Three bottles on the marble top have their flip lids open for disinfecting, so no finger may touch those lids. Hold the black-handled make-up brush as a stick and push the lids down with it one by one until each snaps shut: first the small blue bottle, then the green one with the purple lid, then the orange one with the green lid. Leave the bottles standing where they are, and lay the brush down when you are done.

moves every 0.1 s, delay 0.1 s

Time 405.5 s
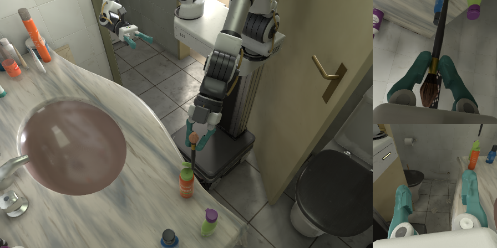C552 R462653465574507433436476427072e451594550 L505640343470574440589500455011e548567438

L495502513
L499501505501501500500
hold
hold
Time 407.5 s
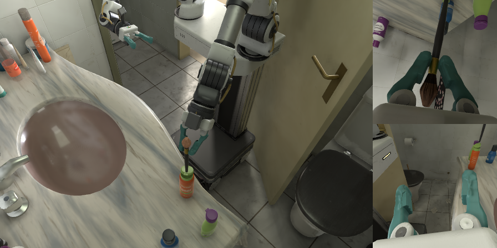C552 R462653465574507433436476427072e451594550 L502647343469575442588500452011e546569435

L501513500
L500517497
L500515496
L500510498
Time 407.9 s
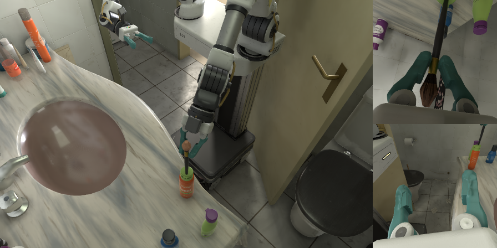C552 R462653465573507433436476427072e451594550 L501651342468575442588500452011e546570433

L501509499
L501508499
hold
hold
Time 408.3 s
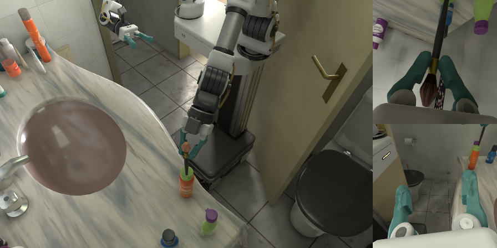C552 R462653466573507433436476427072e451594549 L501652342468574441588500452011e546570431

L501503500
L501497500
L498489499500502498500
L493481499498505497500
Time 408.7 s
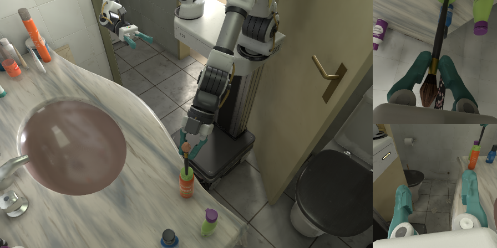C552 R461653465573507433436476427072e451594549 L501652342469575442588500452011e546570432

L487480500495511492500
L483487501492517487500
L479497499489524481500
L477504499487529477500
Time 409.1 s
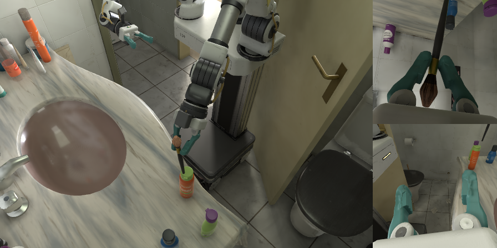C552 R462653466573507433436476427072e451594550 L496646342468575442577485439011e544570434

L475510498486532475500
L475513499485533475500
L474516499485533476500
L474518499485532476500
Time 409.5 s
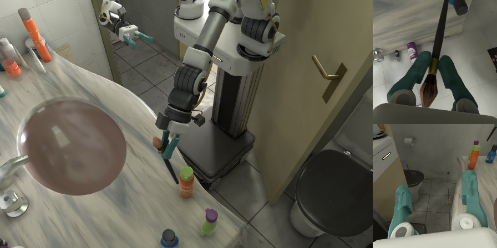C552 R462653465573507433436476427072e451594550 L486650341468574441535452420011e539574431

L474522499485532475500
L474524499485531475500
L474527499485531475500
L474528499485532476500
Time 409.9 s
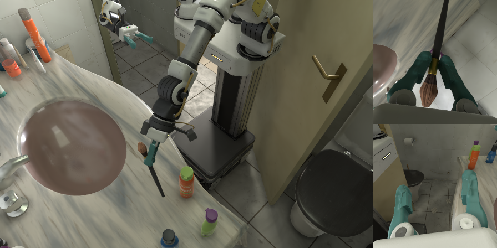C552 R462653465573507433436476427072e451594550 L475659340467573440482433428011e533580427

L476530499485532475500
L477531499484531475500
L477533500484531475500
L478533499484531475500
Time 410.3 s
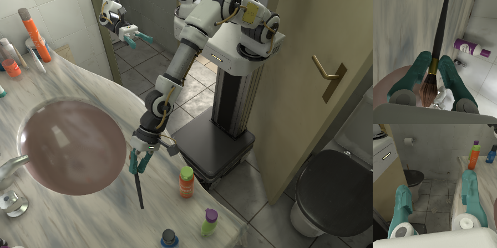C552 R462653465573507433436476427072e451594550 L465671340466572440434436460011e525589423

L480534499484531475500
L481535499484531475500
L483536500484531475500
L485536500485530475500
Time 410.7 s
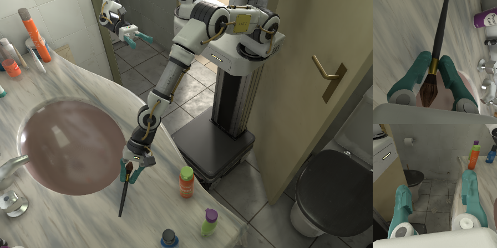C552 R461653466573507433436476427072e451594550 L456685339465571439408460505011e518602420

L488538500485528476500
L490539499487524479500
L493539499490518485500
L495537499494511491500
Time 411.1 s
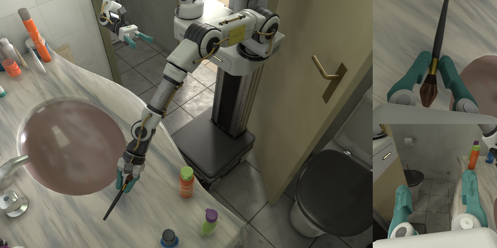C552 R461653466573507433436476427072e451594550 L451700339465570438410494543011e514616418

L498530500497505496500
L501522500
L502512500
L502506500500500501500
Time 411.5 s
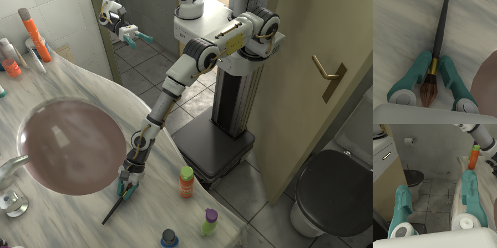C552 R461653466573507433436476427072e451594550 L450711339465570438413501550011e513629417

hold
hold
hold
L501499501500500500533
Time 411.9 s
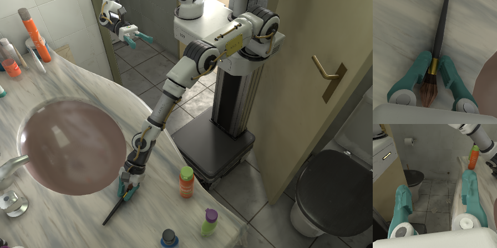C552 R461653466573507433436476427072e451594550 L450712339464570438413500550011e513630417

hold
hold
L502499501
hold
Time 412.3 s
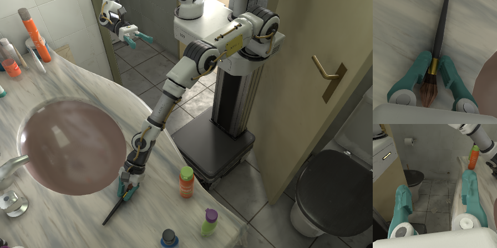C552 R461653466573507433436476427072e451594550 L450712339465570438413500550013e513631417

hold
hold
hold
hold
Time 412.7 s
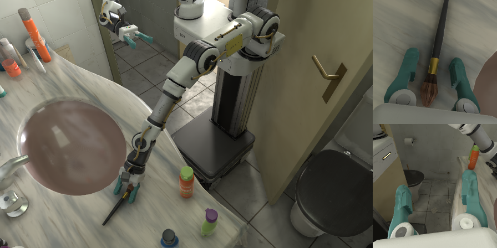C552 R461653466574507433436476427072e451594550 L450712339464570438413500550044e513630417

L502494501
L502488502
L503478504
L504468506500500500528
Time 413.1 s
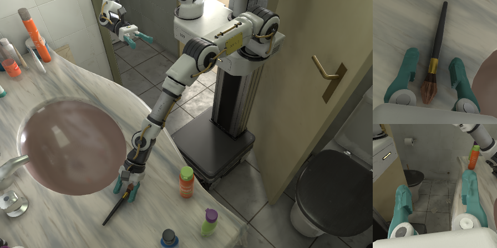C552 R461653465574507433436476427072e451594550 L450710339464570438413500550044e513628418

L507459510
L509455514
L510454516
L510457516
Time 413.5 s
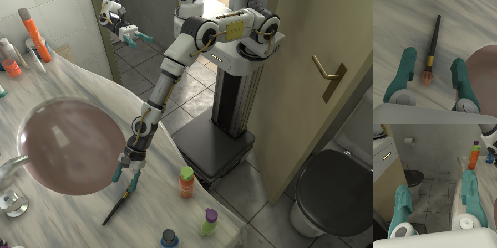C552 R461653466574507433436476427072e451594550 L452694343464570438413500550060e511613422

L509466513
L506477509
L504489505
hold
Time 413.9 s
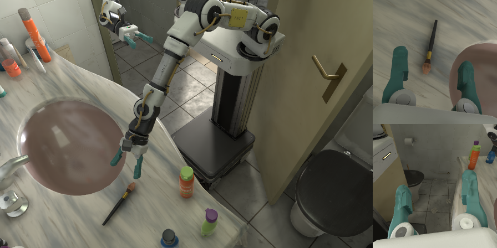C552 R462653466574507433436476427072e451594550 L455682347464570438413500550072e514600427

hold
hold
hold
hold
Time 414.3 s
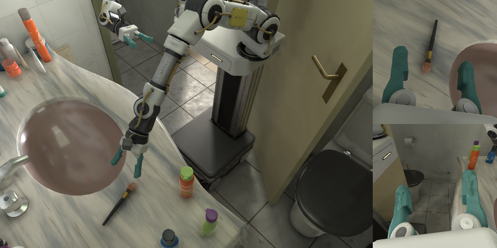C552 R461653466574507433436476427072e451594550 L455682347465570438413500550072e514599427

hold
hold
hold
hold
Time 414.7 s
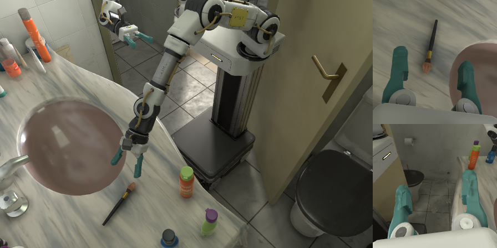C552 R461653466573507433436476427072e451594550 L455682347465570438413500550072e514599427

hold
hold
hold
hold
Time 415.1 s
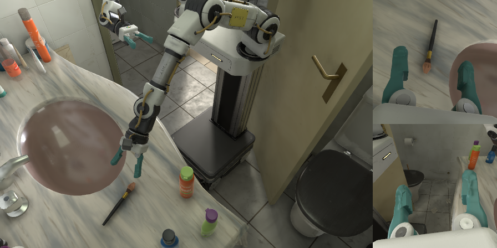C552 R461653466574507433436476427072e451594550 L455682347465570438413500550072e514599427

hold
hold
hold
hold
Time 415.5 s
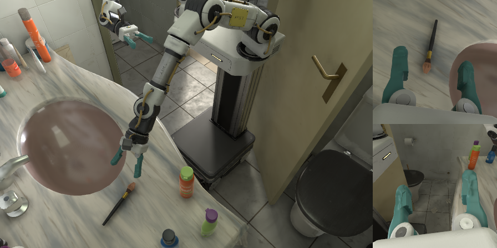C552 R461653466573507433436476427072e451594550 L455682347465570438413500550072e514599427

done
